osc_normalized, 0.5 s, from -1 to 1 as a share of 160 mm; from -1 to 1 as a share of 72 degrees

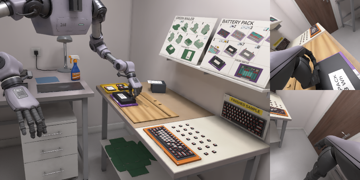R 419 -479 215, 0 0 -100, 100 0 0, 96, tips 15 -12 123, 26 105 124, 5 106 125, -16 106 122, -40 102 103. L 269 346 50, 2 -3 -100, -94 35 -3, 2, tips 15 -33 109, 22 -56 110, 5 -45 65, -12 -43 57, -28 -39 52. Base. Camera 1080 -854 593, -53 79 -32, 82 57 6

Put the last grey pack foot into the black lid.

[0.000, 0.000, 0.000, 0.000, 0.000, 0.000, -1.00, 0.000, 0.000, 0.000, 0.000, 0.000, 0.000, 0.000, 0.000, 0.000, 0.000, 0.000, 0.000, 0.000, 0.000, 0.000, 0.000, 0.000, 0.000, 0.000, 0.000, 0.000, 0.90, -0.007, 0.045, 0.011, 0.000, -0.044, 0.016, 0.000, 0.000, 0.000, 0.000, 0.000, 0.000, 0.000, 0.000, 0.000, 0.000, 0.000, 0.000]
